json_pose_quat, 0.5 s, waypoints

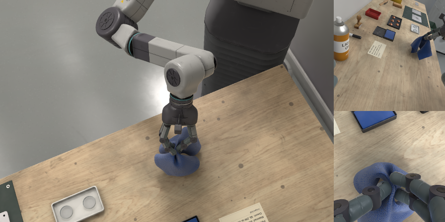R 662 -43 1027, 53 11 -84, 32 -95 7, 0, tips 0 -6 142, 12 8 145, -12 13 146. L 470 412 1185, 66 -60 -45, -55 -79 26, 126, tips 0 75 145, 12 -74 147, -12 -74 147. Camera 999 123 2125, -36 -20 -91, -37 93 -5
{"right": {"position": [0.662, -0.043, 1.027], "rotation": [0.010, -0.946, -0.164, -0.280], "gripper": 0.000, "thumb": [0.000, -0.006, 0.142], "index": [0.012, 0.008, 0.145], "middle": [-0.012, 0.013, 0.146]}, "left": {"position": [0.470, 0.412, 1.185], "rotation": [0.259, 0.830, -0.191, 0.456], "gripper": 0.126, "thumb": [0.000, 0.075, 0.145], "index": [0.012, -0.074, 0.147], "middle": [-0.012, -0.074, 0.147]}}

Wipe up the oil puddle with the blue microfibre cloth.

{"right": {"position": [0.689, -0.071, 0.939], "rotation": [-0.001, -0.950, -0.134, -0.283], "thumb": [0.000, 0.011, 0.133], "index": [0.012, -0.008, 0.137], "middle": [-0.012, -0.004, 0.139]}, "left": {"rotation": [0.258, 0.830, -0.191, 0.457]}}
